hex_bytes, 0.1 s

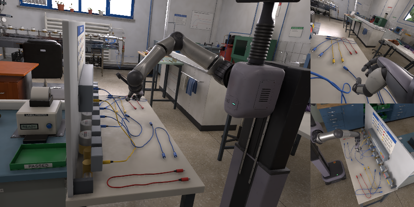R -90 359 1063, -39 88 28, 57 0 82, 12, tips 14 22 90, 14 57 92, 6 36 62, -8 34 55. Base. Camera 1352, 3 32 95, 99 -10 0

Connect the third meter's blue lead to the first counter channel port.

74288382D7968148C3D84800800800800800800800800800800800800800800800
